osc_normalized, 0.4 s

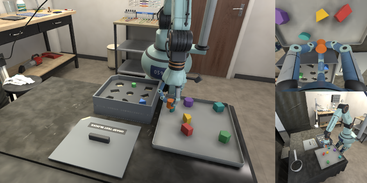R 432 103 859, 1 0 -100, 86 -51 1, 27, tips 0 -21 146, 18 11 146, -19 11 146. Base. Camera 1091 143 1280, -83 -23 -51, -29 96 3

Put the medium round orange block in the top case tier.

[-0.108, -0.445, 0.255, 0.003, -0.008, 0.015, 0.83, 0.000, 0.011, -0.005, -0.012, -0.007, -0.006, 0.012, -0.005, -0.011, 0.000, 0.000, 0.000]
